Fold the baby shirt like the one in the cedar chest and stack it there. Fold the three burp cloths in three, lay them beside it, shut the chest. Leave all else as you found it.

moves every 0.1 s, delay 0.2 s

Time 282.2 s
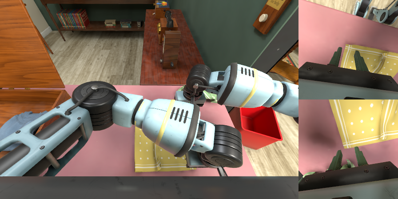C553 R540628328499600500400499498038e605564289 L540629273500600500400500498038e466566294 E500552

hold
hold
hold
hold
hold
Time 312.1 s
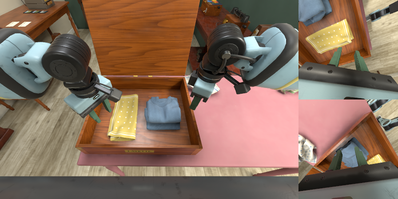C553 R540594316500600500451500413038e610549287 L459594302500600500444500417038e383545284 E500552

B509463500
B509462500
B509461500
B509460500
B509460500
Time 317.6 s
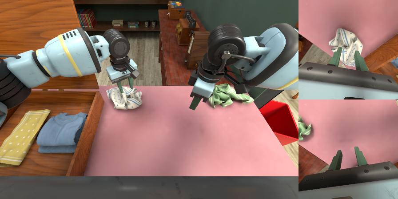C553 R538594317499600501453501412038e610549289 L470608345500600500415500447038e410552297 E500552

R469505507506492499500 L483493489500492500500
R468507508507491499500 L483493489500492500500
R468507510507491500500 L482492489500492500500e479494491
R467508511507491500500 L481492488499491500500e480493491
R467508512507491499500 L480492488499491500500
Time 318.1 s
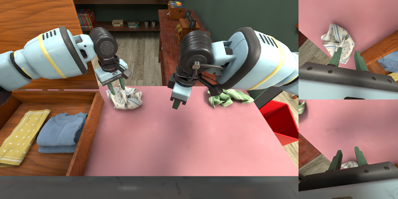C553 R522597321500599513467512406038e596550296 L461604339500600501424500435038e399550293 E500552

R467508513508492499500 L480493488500491500500
R467509514508494499500 L479493488500491500500
R467510515507494498500 L479493487500491500500
R467511516507495498500 L479493487500491500500
R468511517507495499500 L479493488499491500500
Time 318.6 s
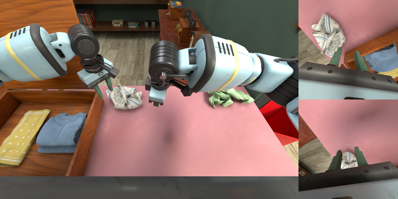C553 R506601327500597525480524405038e583552301 L451601333500600500435500424038e390549288 E500552

R469512518507495499500 L479493488499490500500
R470512519507495498500 L480494488500490500500
R470513519506495498500 L480494488500491500500
R471513519506495499500 L480494489500491500500
R473513520507495499500 L480495490500491500500e484494484
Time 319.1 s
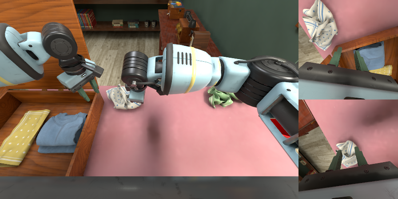C553 R487608338501593538491537408038e562554303 L439597325500600500451500413038e378547278 E500552

R474512520507495499500 L481495490499492500500
R476512519506495499500 L482495490499493500500
R478512519505496499500 L483496490500493500500
R481511518505497499500 L485497492500493500500
R488506511 L491498495
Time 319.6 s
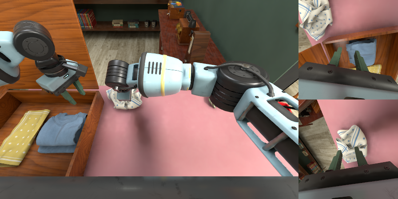C553 R474614347499588547500547412038e550556302 L430594320500600500463500407038e372545271 E500552

R496502504501499500500
hold
hold
R500504502
R499508504
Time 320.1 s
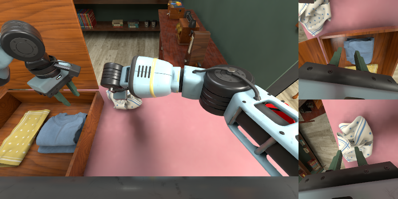C553 R470617351499587550502550413038e543558300 L427593318500600500468500405038e369545268 E500552

R499511506
R500511507
R500511506
R499511506
R499511506
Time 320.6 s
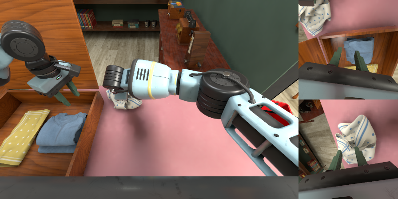C553 R470621354499587550502550413038e542560299 L427593318500600500468500405038e369545268 E500552

R500510506
hold
R500502501
hold
hold
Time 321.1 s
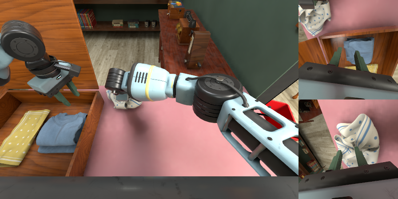C553 R470626356499587550502550413038e539563298 L427593318500600500468500405038e369545268 E500552

hold
R500502502500500500494
R500504505500500500487
R500505505
R500505504500500500493
R500505503
R500504503501500500493
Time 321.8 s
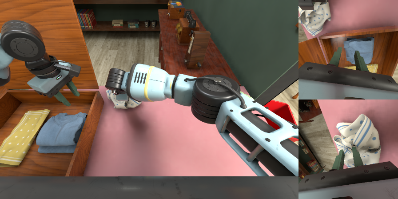C553 R470627357499587550502550413025e538563298 L427593318500600500468500405038e369545268 E500552

R500503502
R500502501500500500500
hold
hold
R500500500500500500495
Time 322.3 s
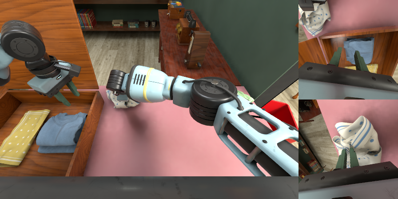C553 R470629359499587550502550413011e537565297 L427593318500600500468500405038e369545268 E500552

R500500500500500500495
R500500500500500500495
hold
hold
hold
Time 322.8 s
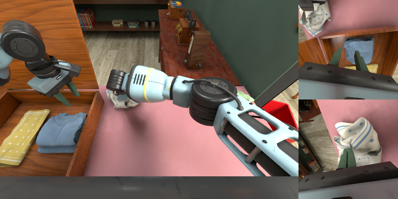C553 R470629359499587550502550413002e537565297 L427593318500600500468500405038e369545268 E500552

R501486501498500500500
R503473502496500500500
R506468502494500500500
R508472501494500500500
R511478501494500500500
R515484501494500500500
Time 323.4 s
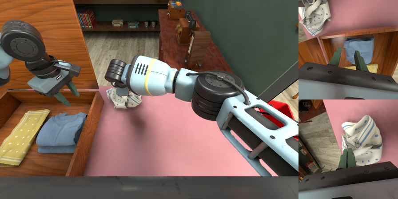C553 R471620359499589545502545411002e539560299 L427593318500600500468500405038e369545268 E500552

R522487500494500500500
R528490498494500500500
R535491496495500500500
R540492494495500499500
R543494492494500499500
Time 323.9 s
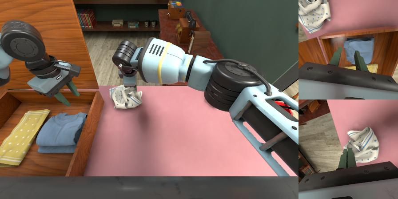C553 R483611359499594534502534406002e552554302 L427593318500600500468500405038e369545268 E500552

R544496492493500500500
R542498492494500500500
R539500492494500500500
R537502491494500500500
R536502491495499500500
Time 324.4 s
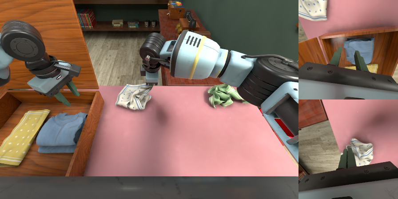C553 R505608355499597525502525403002e574553302 L427593318500600500468500405038e369545268 E500552

R535503491495500499500
R534505491495500499500
R533507491495500500500
R533507491495500500500e526500490
R532508491496500500500e524499490
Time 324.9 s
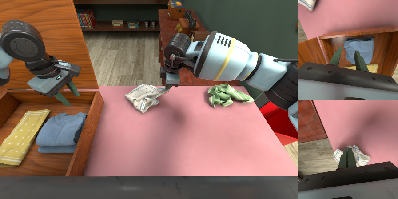C553 R525610350500599516502516401002e590555298 L427593318500600500468500405038e369545268 E500552

R530509491496500500500
R528510491496500499500
R524509492496500499500
R514506495
R505502498499500500500
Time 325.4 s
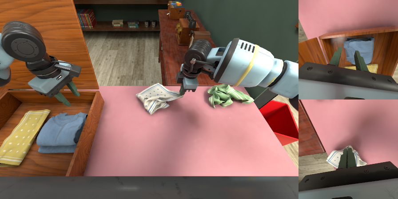C553 R541615346500600509502509400002e602556293 L427594318500600500468500405038e369545268 E500552

hold
hold
hold
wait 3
R501502492499500500500 L510501502500502500500
R502504483 L520502504500504500500
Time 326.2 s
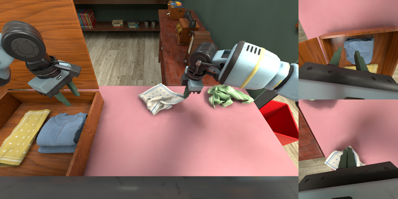C553 R543616345500600507502507400002e603556292 L427594318500600500468500405038e369545268 E500552

R504506479499500500500 L526502506500505500500
R503506478498500500500 L527502506500506500500
R502506476 L528503507500506500500
R502505475498500500500 L529504507500506500500
R502505474498499500500 L530504507500507500500
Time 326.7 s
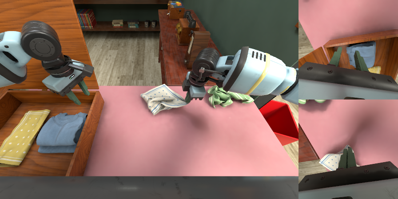C553 R544618337500600506502506400002e607557290 L436594321500600500461500408038e375546275 E500552

R501505474498497500500 L531504507500507500500e521499518
R501505474498496500500 L532505507500507500500
R500504474498496500500 L532504507501507500500
R499503474499496500500 L531505507500508500500
R498503474499495500500 L531506508500507499500
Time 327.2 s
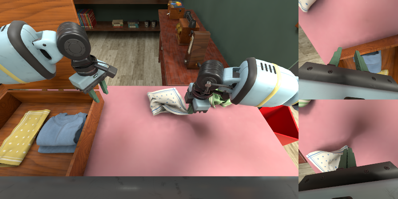C553 R545621323500600503506503400002e613559285 L453597325500600500450500414038e387547286 E500552

R499504474499496500500 L530506507500507499500
R498504474499496500500e505499496 L529506507501507500500
R498503476499496500500 L528506506501507500500
R497502477498496500500 L527506506500506500500e525500510
R497502478498496500500 L525505506500505500500e524499509
